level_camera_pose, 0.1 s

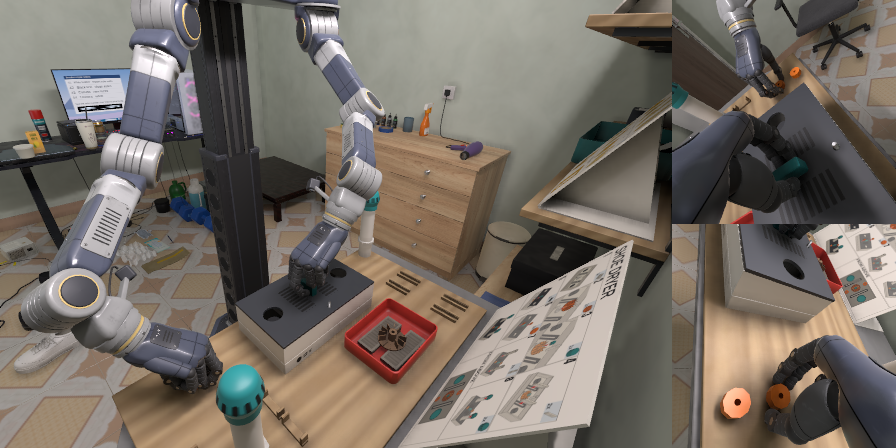R -225 501 349, -1 100 1, 98 0 20, 28, tips 15 24 125, 24 66 126, 6 68 126, -10 40 66, -22 39 60. L -39 426 512, -1 100 1, 70 0 71, 14, tips 15 -32 125, 24 -62 126, 7 -61 125, -10 -41 59, -21 -38 54. Base. Camera 529, 2 48 88, 100 -4 0
R444625337499600501598500520028t500500500i500500500m500500500r500500500l500500500 L490607378499600501570500571014t500500500i500500500m500500500r500500500l500500500 B500500500

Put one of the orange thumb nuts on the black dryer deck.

R444625337500600501598500519019t500505500i500493500m500494500 L490606378499600501570500571030t500510500i500491500m500491500r500501503l500500502
